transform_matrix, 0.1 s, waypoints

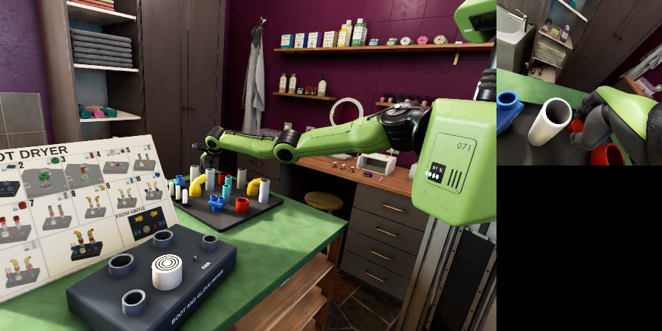R 482 -731 25, 0 0 -100, 2 -100 0, 22, tips 15 28 124, 24 65 125, 6 65 125, -10 40 64. Base. Camera 683 359 431, -32 -90 -30, -95 32 7
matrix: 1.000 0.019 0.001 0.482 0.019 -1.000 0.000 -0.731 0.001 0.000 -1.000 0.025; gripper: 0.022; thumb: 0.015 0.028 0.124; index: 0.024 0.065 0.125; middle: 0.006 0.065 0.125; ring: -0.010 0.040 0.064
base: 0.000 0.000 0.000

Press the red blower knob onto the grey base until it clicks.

matrix: 1.000 0.007 0.002 0.482 0.007 -1.000 -0.002 -0.731 0.002 0.002 -1.000 0.065; gripper: 0.008; thumb: 0.017 0.047 0.118; index: 0.023 0.055 0.122; middle: 0.006 0.056 0.121; ring: -0.010 0.040 0.061
